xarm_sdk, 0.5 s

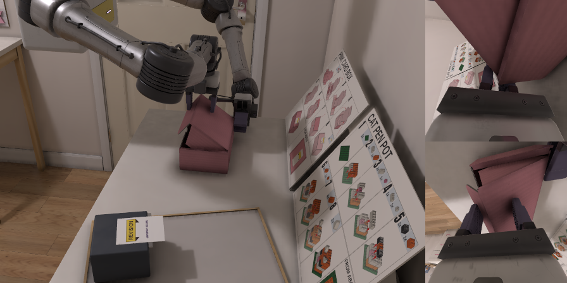R 396 -80 933, -3 0 -100, 100 -1 -3, 59. L 514 -51 860, -2 -97 -26, 1 26 -97, 14. Base. Camera 547 -1199 1473, -9 86 -51, 99 12 3
right.set_servo_cartesian([395.9, -79.6, 933.0, -178.5, 0.0, 89.2])
right.set_gripper_position(531)
left.set_servo_cartesian([514.0, -51.4, 859.8, -104.9, 0.1, 178.9])
left.set_gripper_position(125)
base.move(0.0, 0.0, 0.0)

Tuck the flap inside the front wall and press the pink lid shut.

right.set_servo_cartesian([404.6, -79.8, 927.9, -188.2, 0.0, 89.0])
right.set_gripper_position(478)
left.set_servo_cartesian([513.7, -51.5, 859.7, -104.9, 0.1, 179.0])
base.move(-0.1, 0.0, 0.0)
